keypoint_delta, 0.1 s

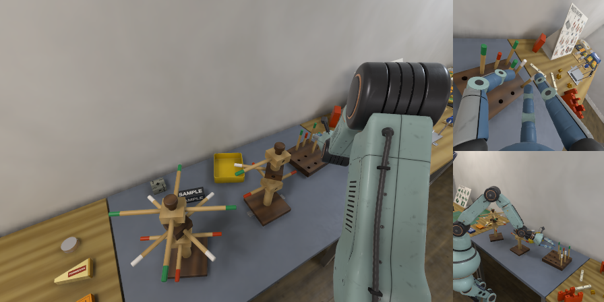R 422 543 680, 36 43 83, 93 -5 -37, 31, tips 0 -34 147, 14 13 156, -15 8 156. Base. Head -29 42. Camera 730, 0 67 74, 100 0 0

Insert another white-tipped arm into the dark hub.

R518528500513463510504462512t500501500i500500500m500500500 E501500
